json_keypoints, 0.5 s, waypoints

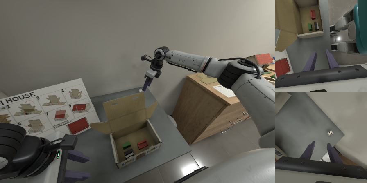R 622 -280 142, 26 15 -96, 60 -80 4, 54. L 288 117 122, 0 -21 -98, -100 -4 0, 40. Base. Camera 150 -31 539, 72 -28 -64, -36 -93 0
{"right": {"points": [591.3, -297.7, 256.9, 600.1, -250.7, 140.8, 644.4, -309.5, 143.7]}, "left": {"points": [287.9, 142.0, 238.9, 258.4, 115.5, 121.7, 318.5, 117.8, 121.5]}, "base": [0.0, 0.0, 0.000]}

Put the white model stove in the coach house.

{"right": {"points": [668.3, -270.1, 186.7, 721.5, -243.7, 76.6, 710.5, -313.4, 77.2]}, "left": {"points": [288.0, 142.1, 238.8, 258.4, 115.5, 121.6, 318.4, 117.8, 121.4]}}
